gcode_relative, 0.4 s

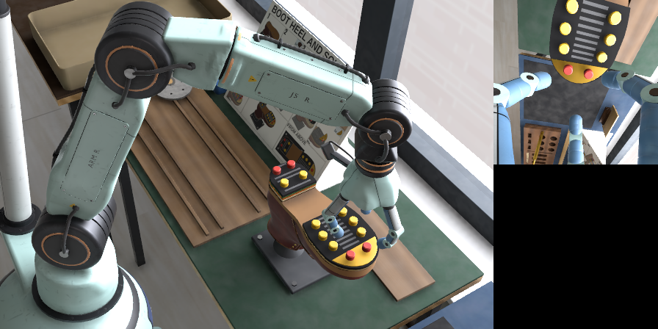R 380 -256 1106, 1 0 -100, 96 -30 1, 66, tips 0 -40 146, 36 21 146, -37 21 146. Base. Camera -129 -738 1947, 35 60 -72, 86 -50 1

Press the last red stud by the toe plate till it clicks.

G91 G1 X-47.8 Y-0.5 Z36.2 A0.0 B0.0 C0.0 S70.5
M100 (thumb) 0.0 -2.1 0.6
